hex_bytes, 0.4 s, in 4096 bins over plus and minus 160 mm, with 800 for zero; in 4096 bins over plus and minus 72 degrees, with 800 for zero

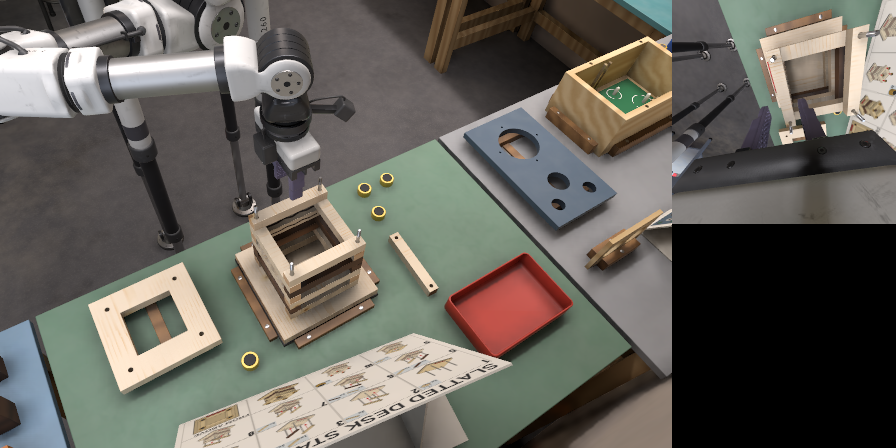R -38 612 491, 0 100 0, 53 0 -85, 38. Base. Camera 841, 5 83 56, 100 -6 0

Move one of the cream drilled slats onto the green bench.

80B7F492C800800800A67800800800
